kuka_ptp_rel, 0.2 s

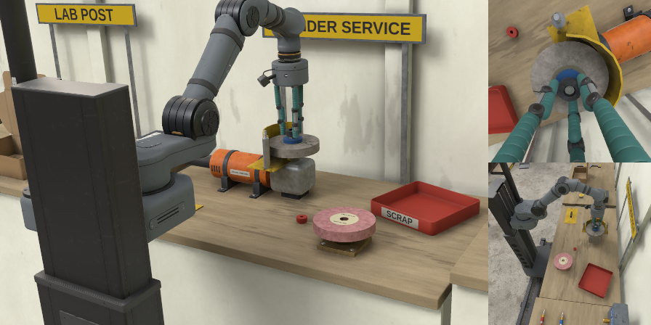R joints 12 -11 39 73 -23 81 -41, 650 -40 198, 0 0 -100, -30 95 0, 38. Torso joints 747. Camera -927 -972 753, 77 54 -33, 55 -83 -6

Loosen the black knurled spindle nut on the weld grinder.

PTP_REL {A1 2.14, A2 -2.96, A3 0.29, A4 -0.58, A5 -0.20, A6 0.35, A7 -22.80}
GRIP(32.2)
